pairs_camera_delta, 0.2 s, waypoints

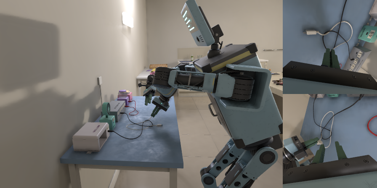R 48 65 1406, -14 84 -52, -51 39 77, 34. L 80 142 1286, -51 82 27, -85 -52 -2, 3. Base. Camera 519, -4 -97 -24

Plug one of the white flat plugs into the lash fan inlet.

R: position x=+0 y=+0 z=+0 rotation rx=+0.1 ry=+0.1 rz=+0.0 | L: position x=-13 y=-4 z=+13 rotation rx=+1.4 ry=+6.6 rz=+6.1 grip=-3 | base forward=+0 left=+0 turn_left=+0.0
